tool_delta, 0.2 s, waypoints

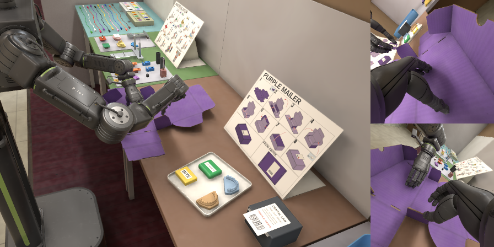R -54 701 1037, -9 99 6, -27 -9 96, 22, tips 12 22 105, 18 57 105, 3 56 105, -10 57 102, -23 58 92. L -188 793 1147, 2 100 -2, -57 2 82, 81, tips 13 11 103, 18 -89 104, 3 -90 106, -11 -90 102, -24 -87 86. Base. Camera 807, 4 59 80, 100 -6 0

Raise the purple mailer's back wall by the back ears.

R513499500500485501496t500505500i500498500m500497500r500497500l500497500 L500502506497501500500t500500500i500498500m498504502r500500500l500499499 B500500500
